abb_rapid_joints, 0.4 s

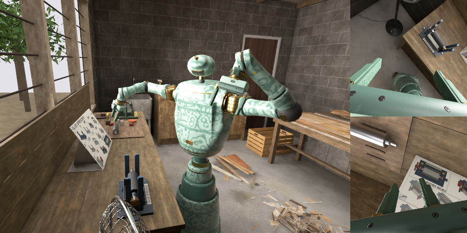R joints 80 100 -78 121 98 -103 60, 348 -552 200, 18 -37 -91, 10 93 -36, 43. L joints 103 71 -47 119 -133 144 0, 377 327 443, 40 -13 -91, 5 -99 16, 110. Torso joints 367. Base. Camera 1100 687 616, -73 -63 -27, -66 75 4
T_ROB_R: MoveAbsJ [80.2,99.7,-77.6,121.3,98.4,-102.7,59.9], vmax, fine, tool0;
T_ROB_R: g_MoveTo 43.4;
T_ROB_L: MoveAbsJ [103.0,70.7,-46.7,119.4,-132.6,144.2,0.0], vmax, fine, tool0;
T_ROB_L: g_MoveTo 110.0;
Set_torso [366.7];
Set_base [0.0,0.0,0.0];

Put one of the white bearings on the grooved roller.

T_ROB_R: MoveAbsJ [80.2,99.4,-77.4,121.6,98.7,-103.4,60.6], vmax, fine, tool0;
T_ROB_L: MoveAbsJ [102.6,71.1,-46.5,119.2,-132.4,143.7,-0.3], vmax, fine, tool0;
Set_base [-8.1,-29.1,-3.4];
